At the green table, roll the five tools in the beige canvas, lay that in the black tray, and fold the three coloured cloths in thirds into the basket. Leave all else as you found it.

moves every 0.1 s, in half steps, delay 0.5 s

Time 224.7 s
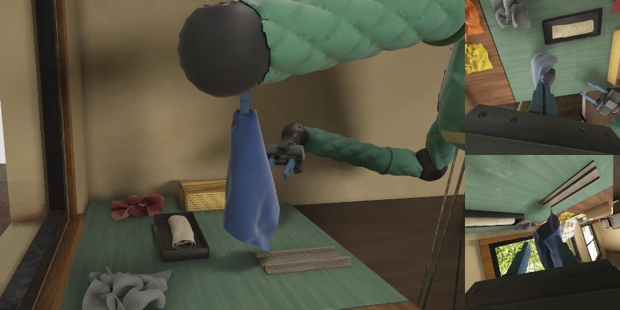C510 R531575566466539415592494461049e673578628 L510523514500600500517500598002e503493392

R486508495490494506500 L513496511
R484506493490496506500 L510496510500504500500
R484504495490496506500 L510498508500504500500
R486504493492496504500 L508498506500504500500
R486502493494498504500 L508496506500504500500
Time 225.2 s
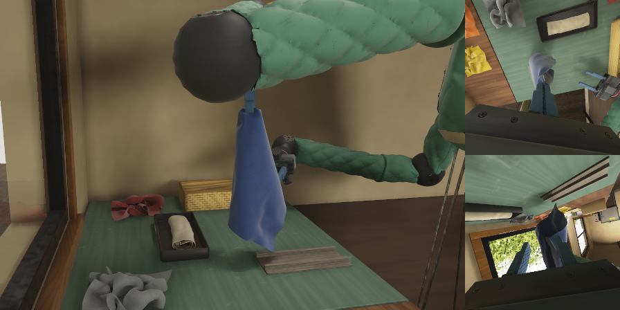C510 R526578566470528409595498468049e668581622 L513523518500600500524500597002e500494396

hold
hold
hold
hold
hold
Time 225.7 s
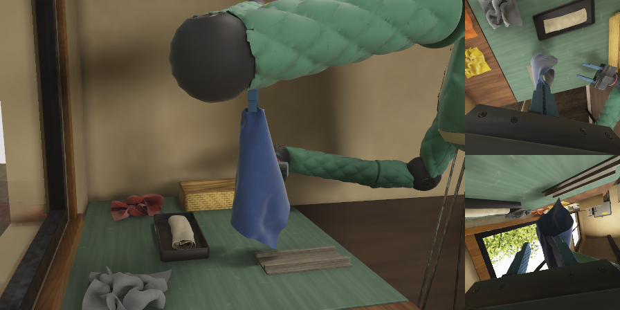C510 R522581564472519406596500472049e663583617 L514523520500600500527500596002e499494399

hold
hold
hold
hold
hold
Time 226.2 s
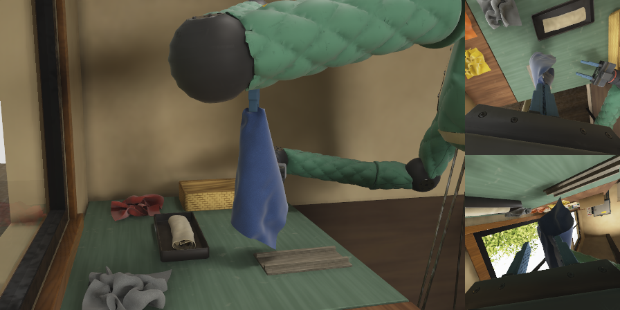C510 R521581563472518406596500472049e663583617 L515523520500600500528500596002e499494399

hold
hold
hold
hold
hold
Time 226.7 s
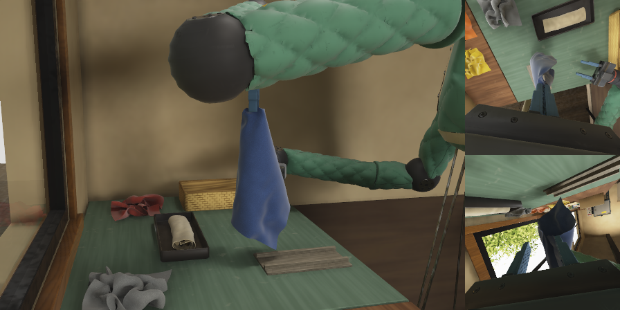C510 R521581563472518406596500472049e662583617 L515523520500600500528500596002e499494399

hold
hold
hold
hold
hold
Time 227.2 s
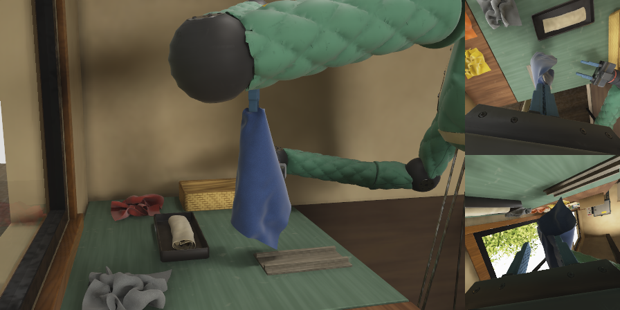C510 R521581563472518406596500472049e663583617 L515523520500600500528500596002e499494399

hold
hold
hold
R493498488498498500500
R485498477498498500497
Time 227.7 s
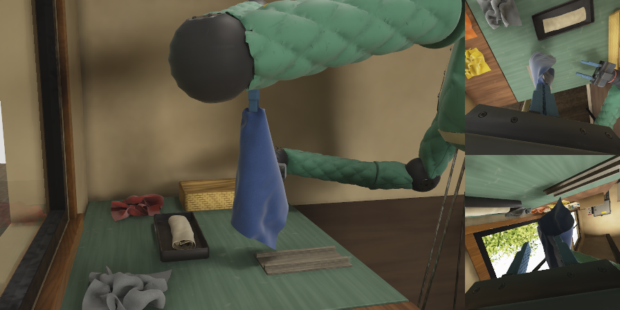C510 R521581563472518406596500472049e663583617 L515523520500600500528500596002e499494399

R481498469
R485500471502500500496
R487500469
R487500469500500502500
R487500469
R489498470
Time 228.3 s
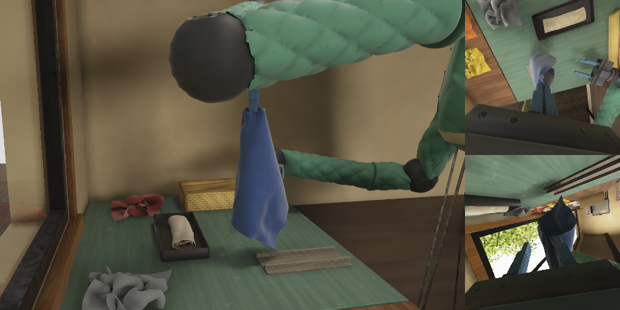C510 R518581559473517405596500473046e659583615 L515523520500600500528500596002e499494399

R489498468
R490498466500500500497
R492498466
R493498468
R497498480
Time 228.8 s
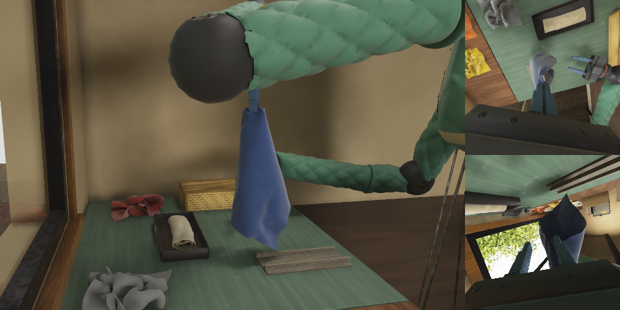C510 R514582551473517405596501473044e655584610 L515523520500600500528500596002e499494399

hold
hold
hold
R502498500
hold
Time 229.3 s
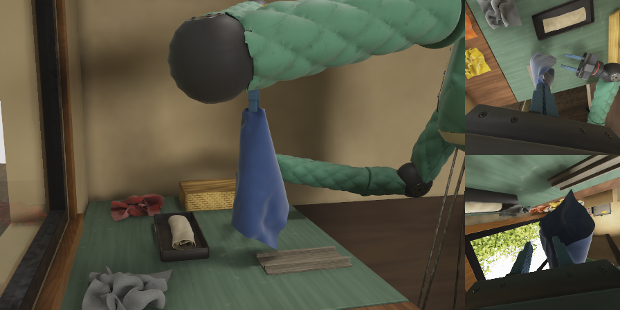C510 R511582543473517405596500473041e652585606 L515523520500600500528500596002e499494399

hold
hold
hold
hold
hold
R499498486
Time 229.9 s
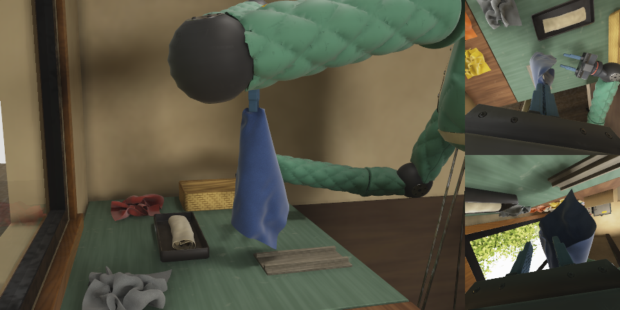C510 R511582543473517405596500473041e652585606 L515523520500600500528500596002e499494399

R497500472
R494502464
R496502466
R497502470
R497500474
R497500480500502500500
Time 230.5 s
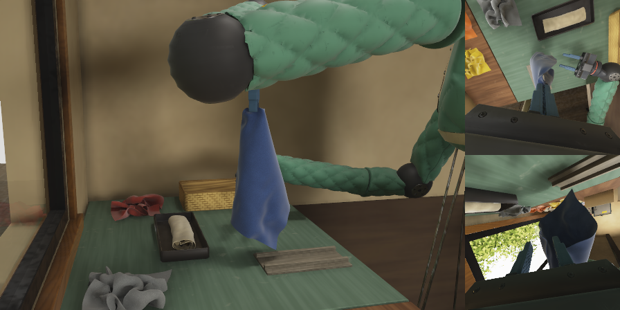C510 R511582540473517405596500473041e651585605 L515523520500600500528500596002e499494399

R499500482
R499500486
R500496492
R502496496
hold
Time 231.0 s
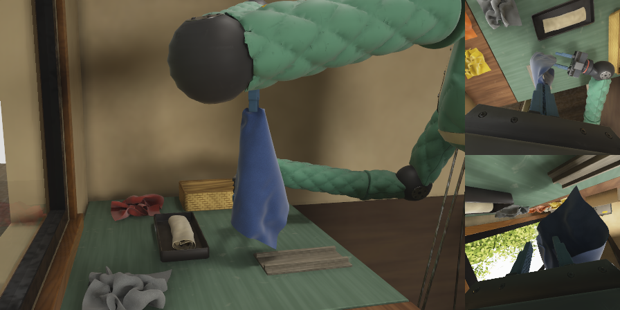C510 R509583533473517405596500472041e649586601 L515523520500600500528500596002e499494399

R502498500500500500494
R502496502
hold
hold
R502498500500500500494
